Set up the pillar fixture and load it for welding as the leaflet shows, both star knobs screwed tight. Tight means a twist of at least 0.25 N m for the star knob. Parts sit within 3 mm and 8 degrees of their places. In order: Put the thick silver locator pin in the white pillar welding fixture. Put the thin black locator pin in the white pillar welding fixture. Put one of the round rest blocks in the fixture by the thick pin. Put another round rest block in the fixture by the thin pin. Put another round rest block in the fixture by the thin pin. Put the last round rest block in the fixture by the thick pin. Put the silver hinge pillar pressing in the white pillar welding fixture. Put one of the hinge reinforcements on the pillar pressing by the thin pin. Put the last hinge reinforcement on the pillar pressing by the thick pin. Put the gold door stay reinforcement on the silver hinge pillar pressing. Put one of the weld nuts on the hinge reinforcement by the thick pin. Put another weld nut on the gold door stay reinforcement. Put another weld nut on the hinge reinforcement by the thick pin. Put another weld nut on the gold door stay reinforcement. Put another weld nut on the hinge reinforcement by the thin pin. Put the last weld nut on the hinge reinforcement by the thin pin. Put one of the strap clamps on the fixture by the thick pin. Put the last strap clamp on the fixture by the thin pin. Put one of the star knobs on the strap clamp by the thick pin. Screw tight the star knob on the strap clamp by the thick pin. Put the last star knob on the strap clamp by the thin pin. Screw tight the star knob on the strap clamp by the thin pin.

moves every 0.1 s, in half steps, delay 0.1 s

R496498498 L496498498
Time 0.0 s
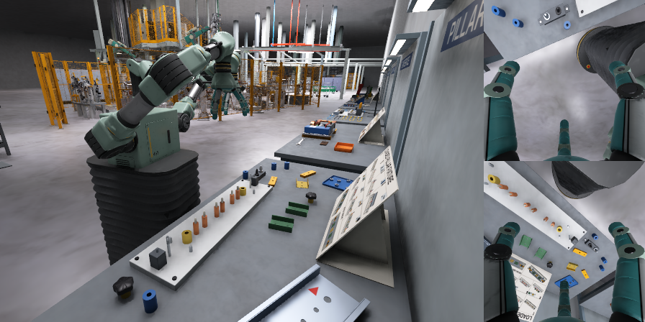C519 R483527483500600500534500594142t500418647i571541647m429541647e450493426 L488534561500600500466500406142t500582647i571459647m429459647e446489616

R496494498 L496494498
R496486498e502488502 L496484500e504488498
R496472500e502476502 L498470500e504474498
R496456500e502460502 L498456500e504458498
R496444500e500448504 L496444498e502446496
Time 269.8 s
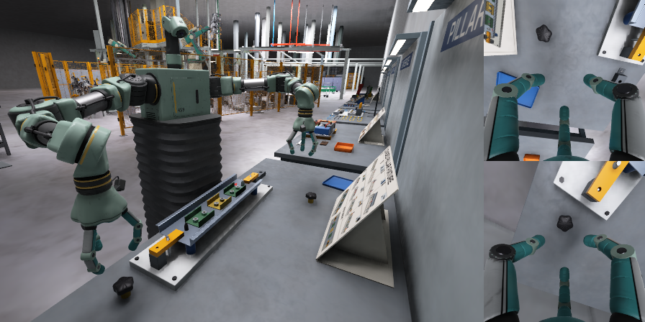C519 R430584353500600500588500453069t500457647i537521647m463522646e374521397 L566570497500600499402500478070t500543647i537479647m463479647e554499567

hold
L505512490500488500500
L509530469500474500500
L515558437500454500500
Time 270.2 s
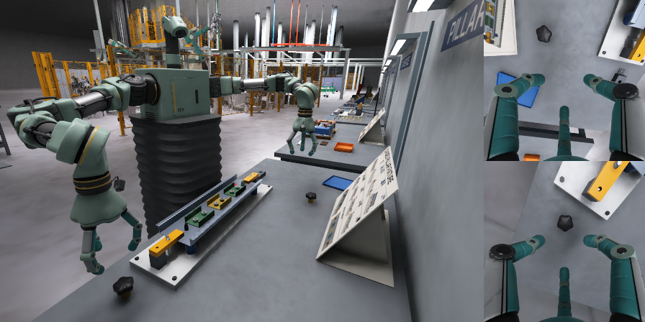C519 R430583353500600500588500453069t500457647i537521647m463522646e374521397 L567570497500600499403500476070t500543647i537479647m463479647e554501565

L523580418500438500500
L526596404500426500500
L528600402500424500500
L523594416500432500500
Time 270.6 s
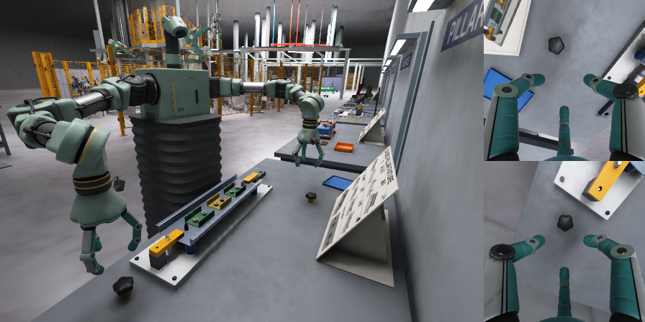C519 R430583353500600500588500453069t500457647i537521647m463522646e374521397 L571584483500600500417500444070t500543647i537479647m463479647e551511547

L517582435500446498500
L511562461498466498500
L506546480498482498500
L502530494498492498500
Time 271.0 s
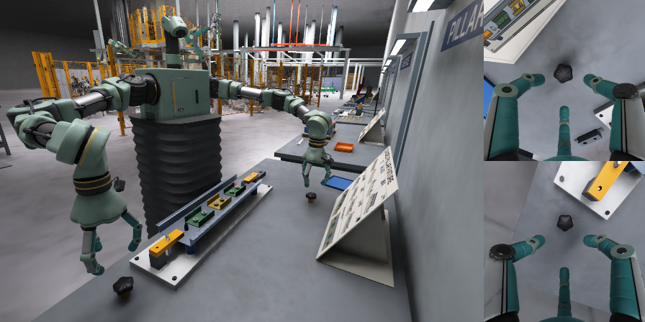C519 R430583353500600500588500453069t500457647i537521647m463522646e374521397 L574597472499600500437500423070t500543647i537479647m463479647e546520535

L500520500
hold
hold
hold
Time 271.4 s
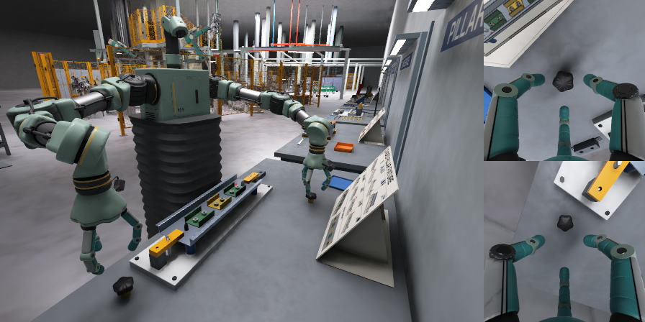C519 R430583353500600500588500453069t500457647i537521647m463522646e374521397 L574601471500600500439500421070t500543647i537479647m463479647e545522533

hold
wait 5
L499498508
hold
hold
